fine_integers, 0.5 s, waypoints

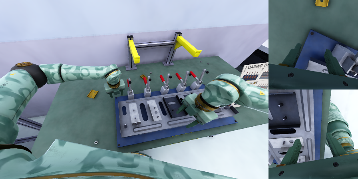R 323 -191 173, -11 17 -98, -86 -52 0, 62. L 450 189 93, 7 7 -100, 52 -86 -2, 58. Base. Head 10 52. Camera 132 13 591, 61 11 -79, 17 -98 0
32321,-19116,17314,-26427,14919,2689,6162,44979,18859,9299,-29816,-8311,-1371,5762,0,0,0,1748,9069

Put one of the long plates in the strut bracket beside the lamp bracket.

32324,-19095,17317,-26430,14919,2694,6162,57340,26833,4802,-29159,-9867,-2421,5762,0,1,1,1748,9065
